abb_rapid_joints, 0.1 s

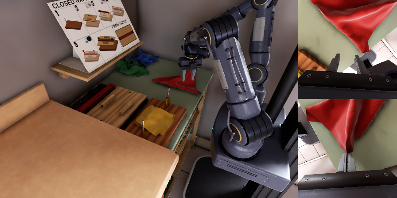R joints 13 12 -6 110 -17 53 -81, 382 -341 82, 1 7 -100, 95 -32 -2, 2. L joints -44 47 7 84 -20 66 9, 380 -130 112, 0 0 -100, -78 -62 0, 41. Torso joints 438. Base. Camera 161 797 680, 35 -71 -61, -89 -45 1
T_ROB_R: MoveAbsJ [13.3,12.4,-5.7,110.1,-17.2,53.0,-80.5], vmax, fine, tool0;
T_ROB_R: g_MoveTo 2.1;
T_ROB_L: MoveAbsJ [-44.0,47.1,7.0,84.3,-19.8,65.8,8.9], vmax, fine, tool0;
T_ROB_L: g_MoveTo 41.2;
Set_torso [437.9];
Set_base [0.0,0.0,0.0];

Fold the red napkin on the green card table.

T_ROB_R: MoveAbsJ [12.1,14.7,-6.4,105.3,-18.6,55.0,-75.8], vmax, fine, tool0;
T_ROB_R: g_MoveTo 0.0;
